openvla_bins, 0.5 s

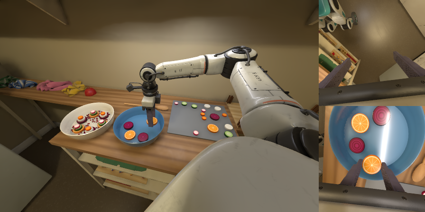R -40 75 566, 0 79 61, 13 -61 78, 56. L -487 222 -107, 0 79 61, -73 42 -54, 128. Base. Head -43 38. Camera 1345, 0 -79 -61

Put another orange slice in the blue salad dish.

129 164 156 128 120 123 109 128 128 128 128 128 128 255 128 128 128 128 128
